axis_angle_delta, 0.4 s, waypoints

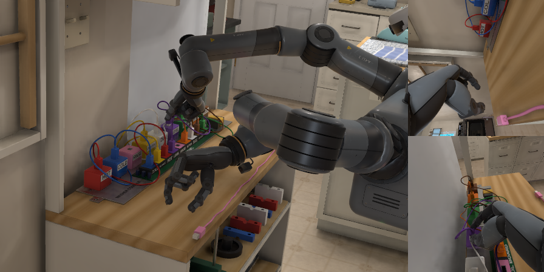R 678 20 76, 64 10 -76, -17 -95 -27, 1, tips 13 34 123, 24 58 125, 6 45 63, -14 43 56. L 383 411 61, -13 75 -65, -91 -36 -23, 18, tips 17 -22 123, 26 -70 125, 6 -44 75, -13 -40 66. Base. Camera -200 1351 607, 47 -81 -34, -85 -53 8

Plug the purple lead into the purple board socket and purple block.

right position: 0.0 0.1 0.1; rotation: -0.73 -0.04 0.68 1.5; gripper: 0.2; thumb: 0.4 -0.3 0.0; index: 0.1 0.4 0.0; middle: 0.0 -0.2 0.8; ring: 0.0 -0.2 0.7
left position: 0.0 0.0 0.0; gripper: 1.8; thumb: 0.0 0.0 0.0; index: 0.0 0.0 0.0; middle: 0.0 0.0 0.0; ring: 0.0 0.0 0.0
base: 0.0 0.0 0.0
